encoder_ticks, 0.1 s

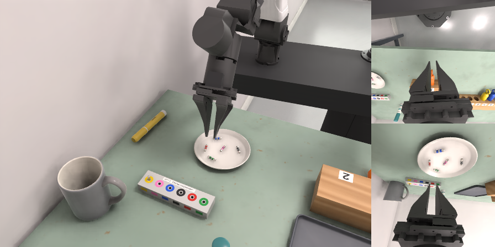R joints -13 3 134 2 81 -11, 423 -363 68, 65 1 -76, -3 100 -1, 14. L joints 51 31 80 68 90 52, 272 -19 110, 0 -1 -100, -1 100 -1, 14. Camera 862 -247 489, -70 -28 -66, -35 94 -3
1905,2087,3578,2073,2973,1918,14,2630,2400,2959,2826,3070,2637,14

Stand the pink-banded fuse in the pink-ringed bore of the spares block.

1946,2027,3705,1939,3052,2021,14,2630,2400,2959,2826,3070,2637,14
